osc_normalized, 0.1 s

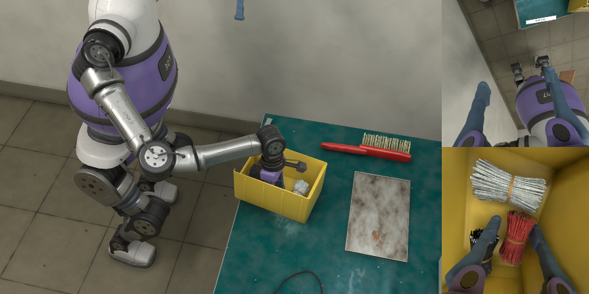R 591 -313 31, 13 -6 -99, -21 -98 4, 54. L 395 111 382, 0 0 -100, 0 -100 0, 100. Camera 716 -1419 1423, -17 66 -73, 97 24 -1

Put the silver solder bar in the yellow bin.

[-0.009, 0.027, 0.099, 0.005, 0.005, -0.076, -0.08, 0.000, 0.000, 0.000, 0.000, 0.000, 0.000, -1.00]
